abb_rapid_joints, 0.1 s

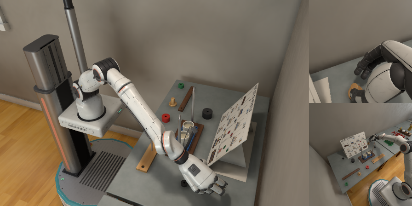R joints 26 43 75 47 27 -23, 858 -248 83, 39 46 -80, 76 -65 0, 36, tips 21 38 176, 34 95 178, 9 95 178, -14 57 94, -30 56 85. Torso joints 417. Base. Camera 914 -966 1055, -32 71 -62, 92 38 -4
MoveAbsJ [26.5,43.4,74.5,46.8,26.9,-23.0], vmax, fine, tool0;
g_MoveTo 36.1;
Set_thumb [21.3,37.6,176.3];
Set_index [33.5,94.7,177.9];
Set_middle [8.9,95.3,177.6];
Set_ring [-14.0,57.0,93.7];
Set_little [-30.2,55.6,84.8];
Set_torso [417.4];
Set_base [0.0,0.0,0.0];

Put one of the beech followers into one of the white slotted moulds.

MoveAbsJ [26.1,44.4,74.7,49.2,25.8,-24.8], vmax, fine, tool0;
g_MoveTo 33.6;
Set_thumb [21.3,39.6,176.3];
Set_index [33.5,92.7,177.9];
Set_middle [8.9,93.3,177.6];
Set_ring [-13.7,57.1,93.4];
Set_little [-29.3,55.8,84.4];
Set_base [0.1,0.2,0.0];
